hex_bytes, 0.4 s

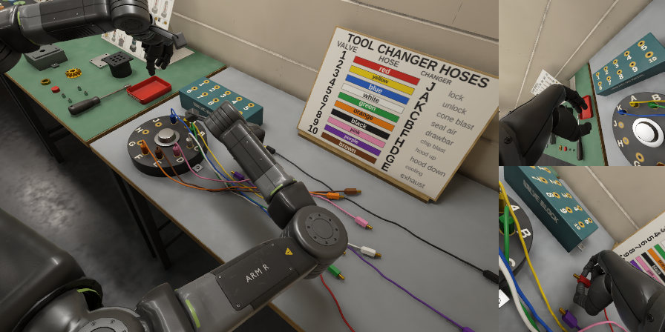R -14 613 621, 2 100 0, 42 -1 91, 4, tips 18 33 107, 18 58 107, 6 45 63, -10 42 57, -22 41 51. L -237 413 737, -32 94 12, -36 0 -93, 26, tips 15 -26 124, 24 -67 126, 7 -67 126, -10 -40 66, -22 -39 59. Base. Camera 645, 0 73 68, 100 0 0

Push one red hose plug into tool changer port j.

8577AF6CE6CE5356D8FFF8008008008008008008008008007FC8107F780080080085B76A754800800800BAA800800800800800800800800800800800800800800800800800800
